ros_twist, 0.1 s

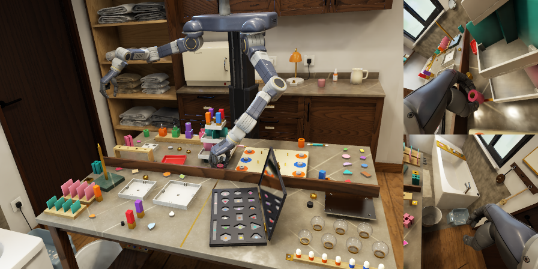R 585 -419 272, 1 0 -100, 94 -34 1, 26, tips 15 26 124, 23 67 126, 6 67 125, -10 40 66, -22 39 60. L 580 335 39, 3 -3 -100, -64 77 -5, 25, tips 15 -24 124, 24 -65 125, 6 -64 125, -10 -40 66, -21 -39 59. Base. Camera 1541 1138 752, -67 -62 -40, -65 76 -9

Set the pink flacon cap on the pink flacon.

right_twist: {linear: {x: 0.000, y: 0.000, z: 0.000}, angular: {x: 0.00, y: 0.00, z: 0.00}}
right_gripper: {position: 0.026}
right_thumb: {thumb_x: 0.000, thumb_y: 0.000, thumb_z: 0.000}
right_index: {index_x: 0.000, index_y: 0.000, index_z: 0.000}
right_middle: {middle_x: 0.000, middle_y: 0.000, middle_z: 0.000}
right_ring: {ring_x: 0.000, ring_y: 0.000, ring_z: 0.000}
right_little: {little_x: 0.000, little_y: 0.000, little_z: 0.000}
left_twist: {linear: {x: 0.002, y: -0.001, z: 0.126}, angular: {x: 0.00, y: 0.00, z: 0.00}}
left_gripper: {position: 0.009}
left_thumb: {thumb_x: 0.002, thumb_y: 0.014, thumb_z: 0.008}
left_index: {index_x: 0.000, index_y: 0.000, index_z: 0.000}
left_middle: {middle_x: 0.000, middle_y: 0.000, middle_z: 0.000}
left_ring: {ring_x: 0.000, ring_y: 0.000, ring_z: 0.000}
left_little: {little_x: 0.000, little_y: 0.000, little_z: 0.000}
cmd_vel: {linear: {x: 0.000, y: 0.000}, angular: {z: 0.00}}
